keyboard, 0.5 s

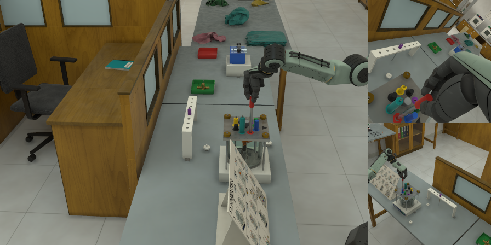R 249 770 1571, 1 100 8, -25 -8 97, 8, tips 20 42 148, 30 70 150, 8 70 150, -13 52 68. Base. Camera 1151, -1 49 87, 100 3 0

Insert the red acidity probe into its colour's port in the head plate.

> a1 f7 w4 x8
